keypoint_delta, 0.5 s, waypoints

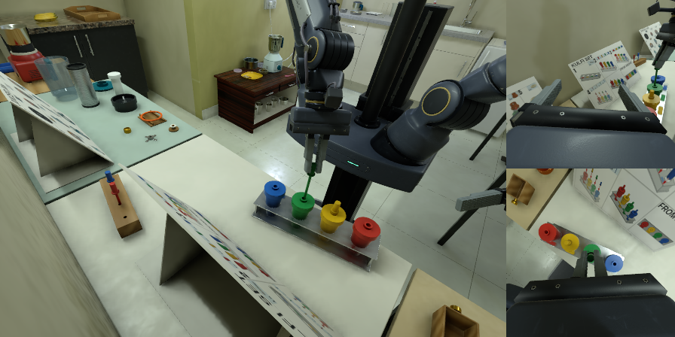R 145 323 401, 0 93 -38, -100 -1 -1, 11. L 360 250 204, -98 7 -20, -17 35 92, 110. Base. Camera 1329, 3 64 77, 100 -5 0

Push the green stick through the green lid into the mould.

R499554499489500502512501502 L500500500 B500500500
